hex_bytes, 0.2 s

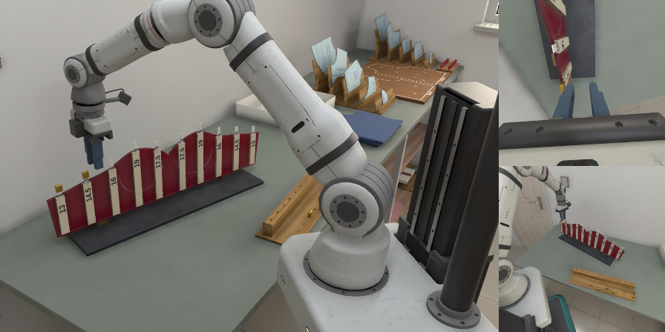R -346 540 1044, -1 100 1, 69 1 -73, 22. Base. Camera 768, 2 46 89, 100 -4 0

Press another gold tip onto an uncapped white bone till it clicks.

9C896D8667F07F379CCC0800800800
